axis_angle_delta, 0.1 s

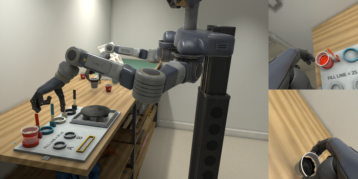R 539 -482 97, 0 0 -100, 98 20 0, 51, tips 16 11 124, 24 77 125, 7 76 125, -9 40 60, -21 39 54. L 614 272 172, 0 -1 -100, -100 -3 0, 76, tips 15 -1 125, 24 -92 126, 6 -92 126, -10 -41 66, -21 -39 60. Base. Camera 331 1188 538, -4 -96 -29, -100 3 4

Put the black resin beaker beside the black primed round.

right position: 0.4 5.1 1.8; rotation: 0.27 -0.01 0.96 1.0; gripper: 3.6; thumb: 0.0 1.1 -0.1; index: 0.0 -0.5 -0.1; middle: 0.0 -0.7 -0.1; ring: 0.0 0.0 -0.2; little: 0.0 0.1 -0.2
left position: 0.0 0.0 0.0; thumb: 0.0 0.0 0.0; index: 0.0 0.0 0.0; middle: 0.0 0.0 0.0; ring: 0.0 0.0 0.0; little: 0.0 0.0 0.0
base: 0.0 0.0 0.0
